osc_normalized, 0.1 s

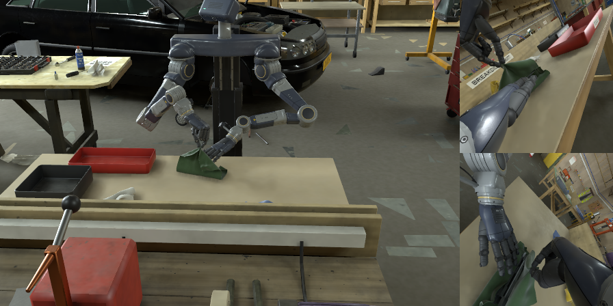R 480 -81 952, 20 -5 -98, 24 97 0, 0, tips 15 40 123, 16 54 124, 7 45 63, -11 43 56, -22 42 51. L 388 -36 810, 22 -27 -94, -73 59 -34, 30, tips 55 -104 75, 27 -143 97, 4 -154 101, -18 -145 98, -39 -123 85. Base. Camera 2239 151 1744, -90 -5 -43, -6 100 -1

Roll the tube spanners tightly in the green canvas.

[0.000, 0.000, 0.000, 0.000, 0.000, 0.000, 1.00, 0.000, 0.000, 0.000, 0.000, 0.000, 0.000, 0.000, 0.000, 0.000, 0.000, 0.000, 0.000, 0.000, 0.000, 0.000, -0.010, 0.002, -0.005, 0.000, 0.000, 0.000, 0.37, 0.000, 0.000, 0.000, 0.000, 0.000, 0.000, 0.000, 0.000, 0.000, 0.000, 0.000, 0.000, 0.000, 0.000, 0.000, 0.000, 0.000, 0.000]
